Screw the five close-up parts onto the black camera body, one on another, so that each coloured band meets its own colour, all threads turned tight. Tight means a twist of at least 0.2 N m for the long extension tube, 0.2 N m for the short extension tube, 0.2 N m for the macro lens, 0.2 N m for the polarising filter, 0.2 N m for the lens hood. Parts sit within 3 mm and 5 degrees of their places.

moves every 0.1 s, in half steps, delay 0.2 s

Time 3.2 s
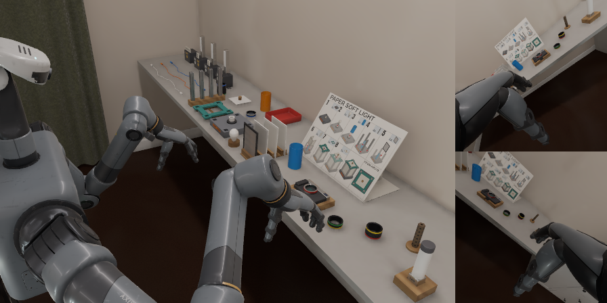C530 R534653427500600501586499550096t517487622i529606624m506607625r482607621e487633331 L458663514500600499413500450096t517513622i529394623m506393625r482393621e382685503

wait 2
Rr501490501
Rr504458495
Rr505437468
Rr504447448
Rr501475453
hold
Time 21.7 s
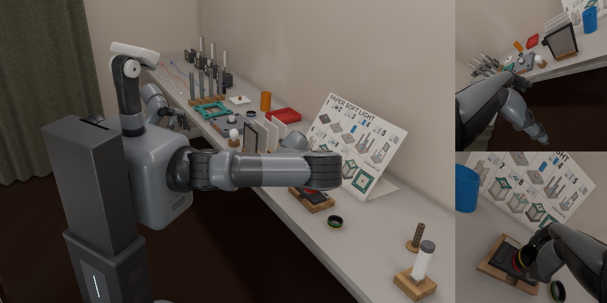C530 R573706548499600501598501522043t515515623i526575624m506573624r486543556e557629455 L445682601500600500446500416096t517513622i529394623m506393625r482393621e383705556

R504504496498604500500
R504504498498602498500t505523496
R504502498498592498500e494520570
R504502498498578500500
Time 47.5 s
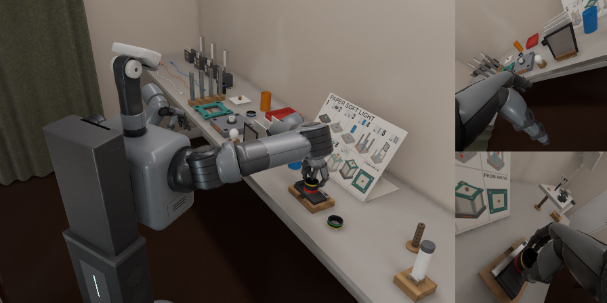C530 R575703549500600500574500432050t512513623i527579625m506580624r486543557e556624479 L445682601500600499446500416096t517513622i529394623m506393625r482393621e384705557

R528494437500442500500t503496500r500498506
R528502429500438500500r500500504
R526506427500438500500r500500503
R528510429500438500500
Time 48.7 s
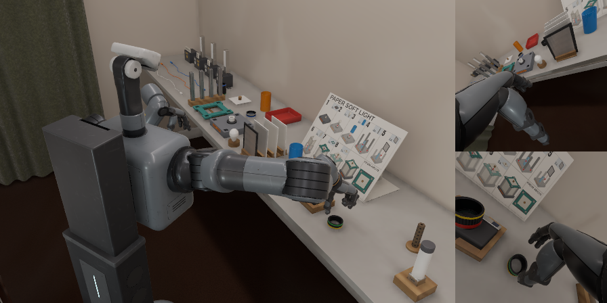C530 R589708512500600500586500552068t517504623i527589625m506589624r487540566e540617424 L445682601500600500446500416096t517513622i529394623m506393625r482393621e384705557

R500504500
hold
hold
R494504506t500505500i500497500m500497500
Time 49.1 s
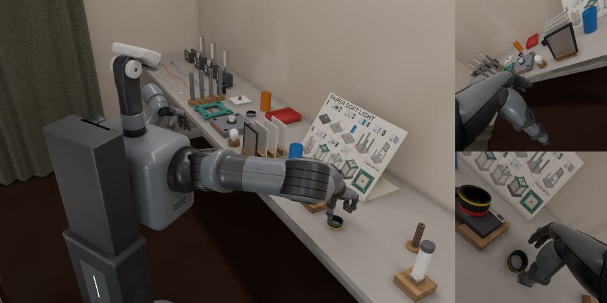C530 R589710511500600500582500557068t517504623i527589625m506589624r487540566e540617424 L445682601500600500446500416096t517513622i529394623m506393625r482393621e384705556

R490510510i500498500m500499500
R492514506t500511500i500495500m500496500r500500499
R496518502t500502500i500499500m500499500r500500501
R498526502t500508500i500495500m500495500r500500499
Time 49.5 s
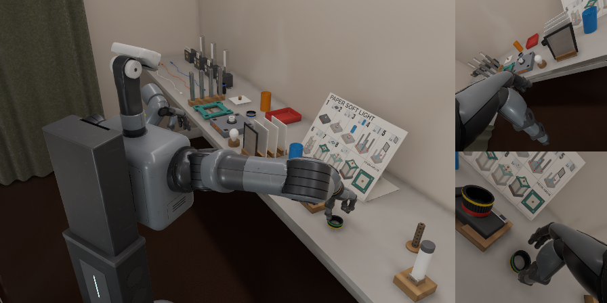C530 R588712512500600500582500557060t517510623i527586625m506587624r487540566e541617425 L445682601500600500446500416096t517513622i529394623m506393625r482393621e384705556

R498532502t500497500i500499500m500499500r500500501
R498526502
R500514500i500502500
Ri500501500
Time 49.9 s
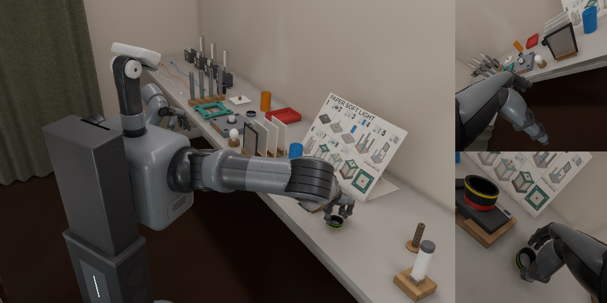C530 R587718513500600500582500557056t517512623i527583625m506584624r487540567e544619427 L446682601500600500446500416096t517513622i529394623m506393625r482393621e384705556

hold
hold
R500502500t500506500i500495500m500495500
R500504500
R500504500i500495500
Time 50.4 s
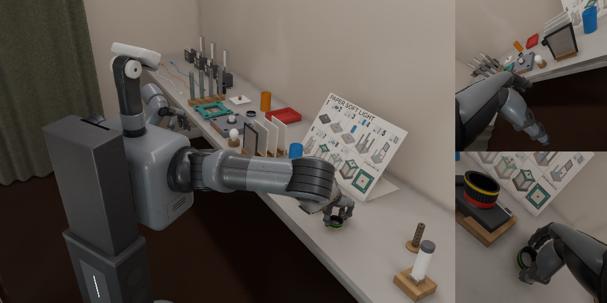C530 R587719512500600500582500557057t517510623i527583625m506584624r487540567e544619428 L445682601500600500446500416096t517513622i529394623m506393625r482393621e384705556

Rt500504500i500495500m500495500
Rt500504500i500495500
Rt500499500i500501500m500495500
Rt500506500i500498500m500498500r500500499
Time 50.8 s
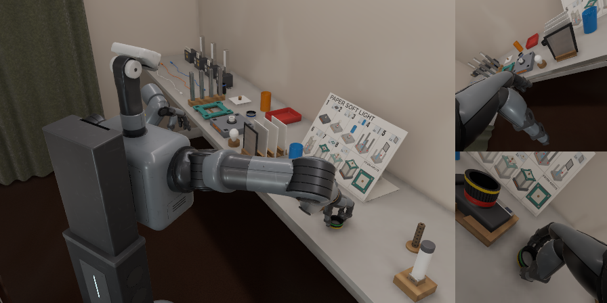C530 R587720513500600500582500557047t517515623i526578625m506578624r487540567e544619428 L445682601500600500446500416096t517513622i529394623m506393625r482393621e384705556

Rt501514498i500494499m500496499r500500497
Rt502522497i499490499m500493498
R500498500t501520497m500492498r500500497
R500488500t501520496i499489498m500490497r500500497
R500472502i499488498r500500497
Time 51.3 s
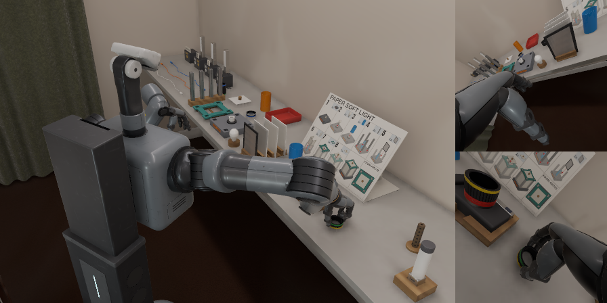C530 R587720512500600500582500557044t517517623i526578625m506578624r487540564e544619428 L446682601500600500446500416096t517513622i529394623m506393625r482393621e384705556

R496450506500498500500r500500497
R492432512500494500500t502520496m500490498r500500497
R485416530500484500500
R480410547500470500500t503520496r500501497
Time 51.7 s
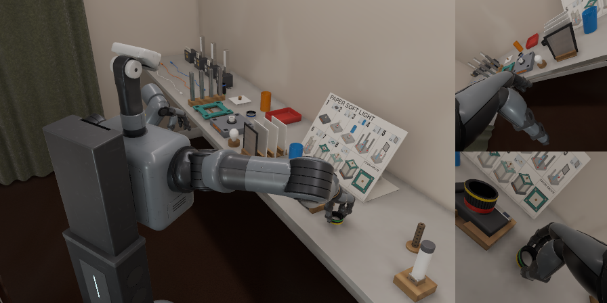C530 R587712513500600500582500558044t516517623i526577625m506576624r487540561e541617424 L446682601500600500446500416096t517513622i529394623m506393625r482393621e384705556

R478426555498454500500
R478446555498442502500
R480462549500436502500m500492498r500501499
R483472541500432500500
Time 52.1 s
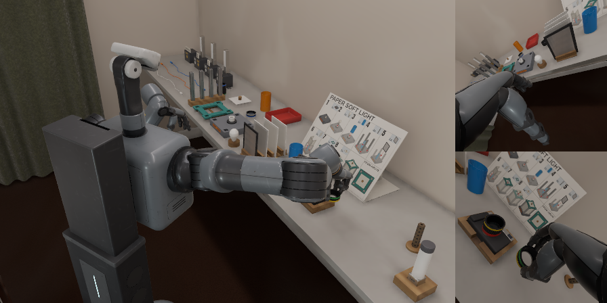C530 R583695523500600500563500578043t516517623i526577625m506576624r487541557e540616424 L445682601500600500446500416096t517513622i529394623m506393625r482393621e384705556

R485480534500430500500
R485484532500430500500
R487488530500432500500
R487490528500432500500e528498551
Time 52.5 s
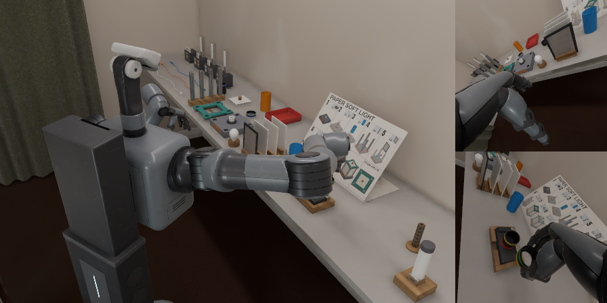C530 R580689532500600499517500599043t516517623i526577625m506576624r487542557e544616430 L445682601500600500446500416096t517513622i529394623m506393625r482393621e384705556

R487492526502430500500e528496557
R489492524502430500500e526496563
R489496522500432500500e526504567
R491496522500432500500e524508569
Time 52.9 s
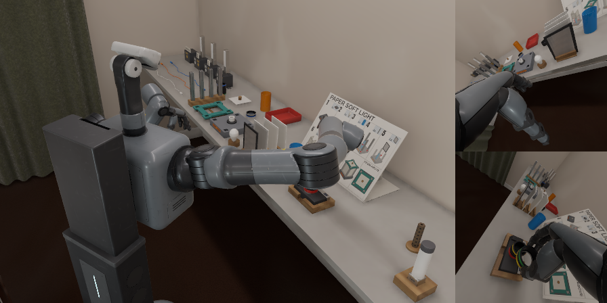C530 R578687538500600500465500594043t516517623i526577625m506576624r487542557e550616442 L446682601500600500446500416096t517513622i529394623m506393625r482393621e383705556

R491500520500432500500e520510571
R491500518500432500500e516512573
R491502516500432498500e513514574
R493504516500432498500e509514576
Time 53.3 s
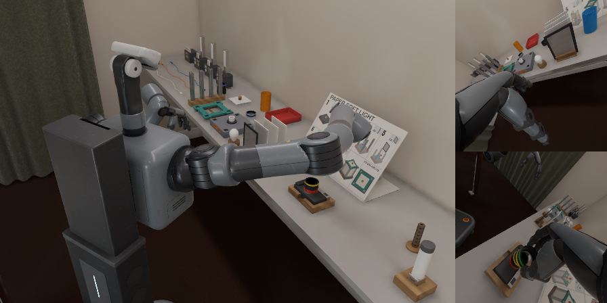C530 R576687542500600500428500569043t516517623i526577625m506576624r487542557e554617453 L446682601500600500446500416096t517513622i529394623m506393625r482393621e383705556

R494504514500432500500e504514574
R494506514500432500500
R494508512498432498500
R496510510498432498500
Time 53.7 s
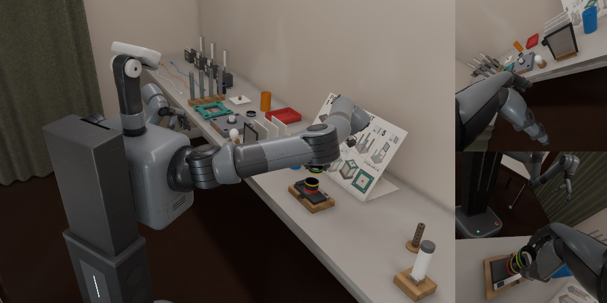C530 R575687545500600501403499523043t516517623i526577625m506576624r487542557e556620470 L446682601500600500446500416096t517513622i529394623m506393625r482393621e383705556

R496510508500432498500
R498510506500434498500e488506550
R498510504500442498500
R498508502500452498500t504520496r500501500
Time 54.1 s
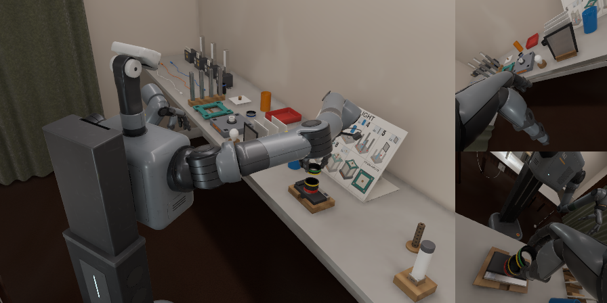C530 R574689547500600500404500471043t516517623i526577625m506576624r487542557e555624484 L445682601500600500446500416096t517513622i529394623m506393625r482393621e383705556

R498508500500464500500
R500504500500476500500
R500502500500488498500
hold
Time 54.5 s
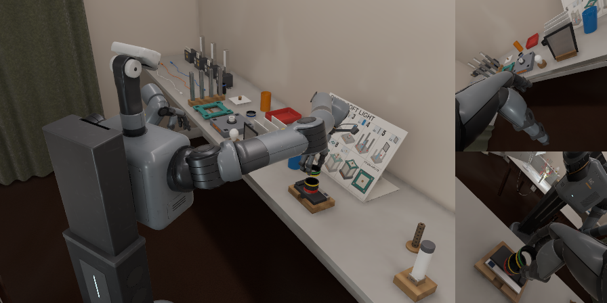C530 R574691548500600500422500438043t518517623i526577625m506576624r486543557e554625490 L445682601500600500446500416096t517513622i529394623m506393625r482393621e383705556

hold
hold
R502514500
R502528500t501520496
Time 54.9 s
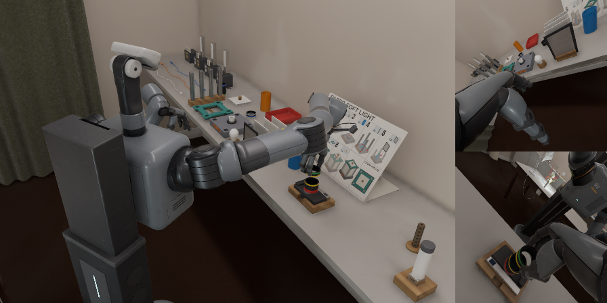C530 R574692548500600500425500433043t518517623i526577625m506576624r486543557e553626490 L445682601500600500446500416096t517513622i529394623m506393625r482393621e383705556

R500532500
R500528500
R500522500
R500514500
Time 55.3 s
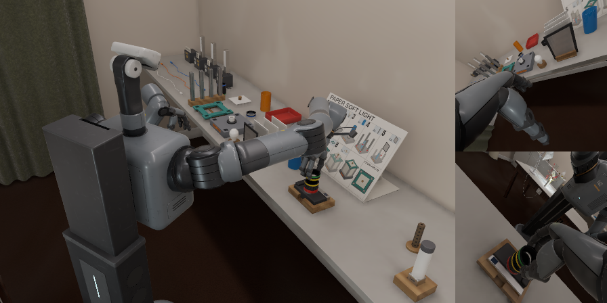C530 R574696548500600500425500434043t517517623i526577625m506576624r486543557e554628491 L446682601500600500446500416096t517513622i529394623m506393625r482393621e383705556

R500508500500506500500e498496502
R500506500500516500500
R502504502500534500500
R502504502500554500500
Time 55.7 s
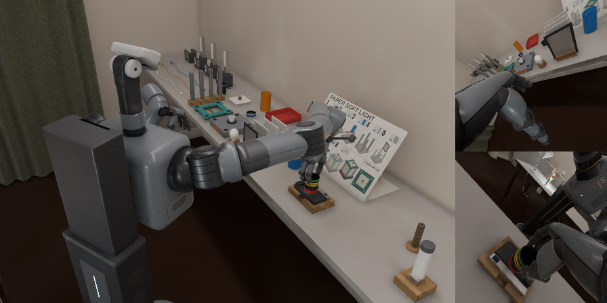C530 R574700548500600500423500436043t517517623i526577624m506576624r486543557e553629491 L445682601500600500446500416096t517513622i529394623m506393625r482393621e383705556

R502504502502576500500
R504504502502594500500e516488441
R506504502502602500500
R506504502502602500500
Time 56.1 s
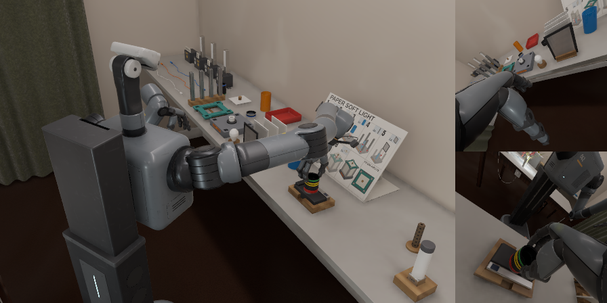C530 R574700548500600500403500478043t517517623i526578624m506576624r486543557e556628483 L445682601500600500446500416096t517513622i529394623m506393625r482393621e383705556

R506504502502602502500e505474412
R508504502502602502500
R508504502500602500500
R508506500500600500500
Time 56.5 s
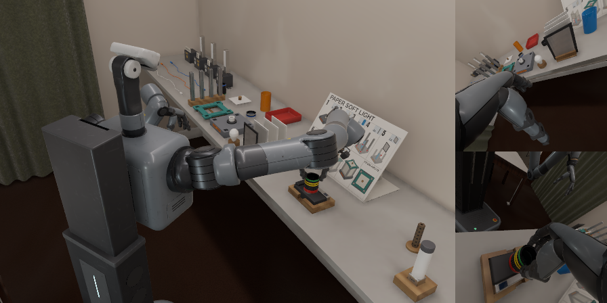C530 R574700548500600500415500552043t518518623i526578624m506576624r486543557e557623464 L445682601500600500446500416096t517513622i529394623m506393625r482393621e383705556

R508506498500588500500e482472435
R508506498500576498500e484474453
R508508498500570498500e485482459
R508508498502564500500
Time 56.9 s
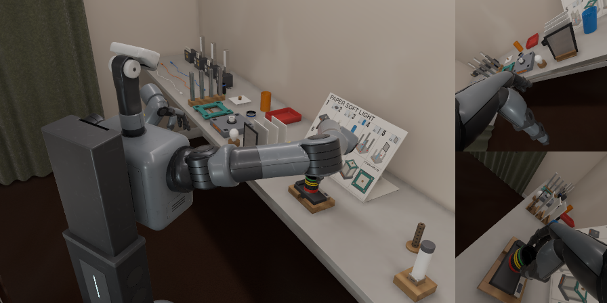C530 R574700548500600499468501595043t518518623i526578624m506576624r486543557e553617450 L445682601500600500446500416096t517513622i529394623m506393625r482393621e383705556

R508508498502560500500t499519496
R508510498500556500500
R506510498500558500500
R508508498502564498500
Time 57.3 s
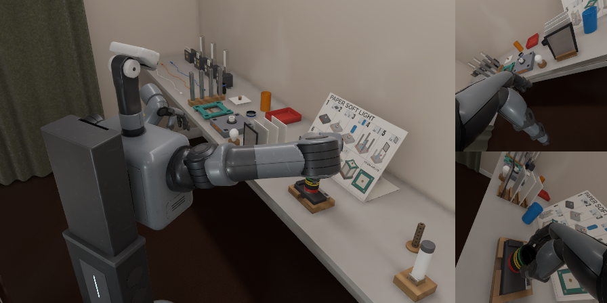C530 R574700548500600499509501600043t518518623i526578624m506576624r486543557e552616445 L445682601500600500446500416096t517513622i529394623m506393625r482393621e383705556

R508508498502568498500
R508508498502576498500
R508508498500588500500e511498538
R506506498500598500500e514494561
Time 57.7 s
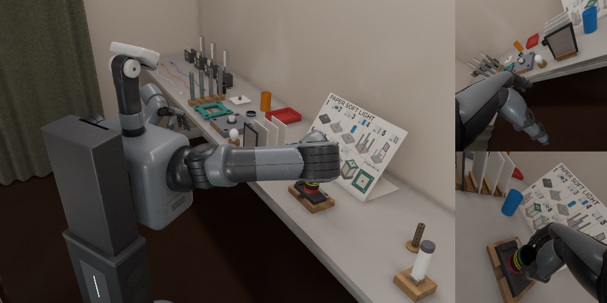C530 R573700548500600500558501581043t517516623i526577624m506575624r486543557e552618445 L445682601500600500446500416096t517513622i529394623m506393625r482393621e383705556

R506506500500604498500
R504506500500602498500i499491499m500495499
R504504500500602498500e507498594
R502504500500604498500t504522497
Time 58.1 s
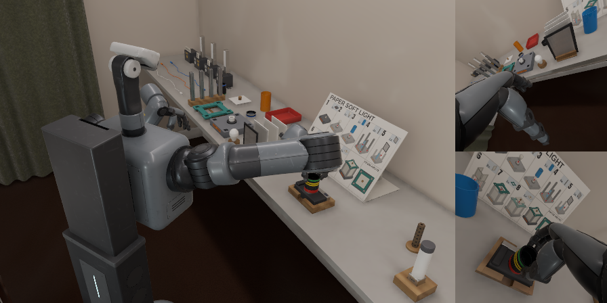C530 R573700548499600500598501522043t515515623i526575624m506574624r486543557e555617460 L445682601500600500446500416096t517513622i529394623m506393625r482393621e383705556

R500504502498602500500
R500504502498596500500e493510582
R500502504500588500500t506522496m500494499
R500502504500566500500
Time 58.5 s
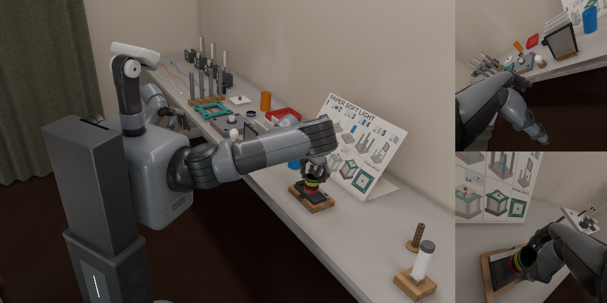C530 R573700548500600500586501448043t514516623i526576625m506575624r486543557e555618478 L445682601500600500446500416096t517513622i529394623m506393625r482393621e383705556

R500502502500532500500
hold
hold
R502502502500506500500t504517498i499491499m500494499
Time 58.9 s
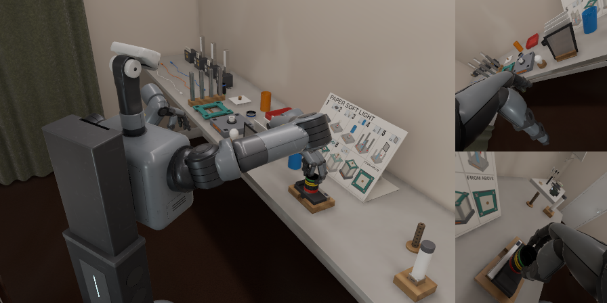C530 R573700548500600500560500420043t515517623i526577625m506576624r486543557e554619484 L445682601500600500446500416096t517513622i529394623m506393625r482393621e383705556

R502502502500510500500t501506500i500497500m500498500
R504502502500504500500t500499500i500501500m500501500
R504502502500492502500t500499500i500501500m500501500
R504502502500462500500t501498500i500502500m500502500e503490478
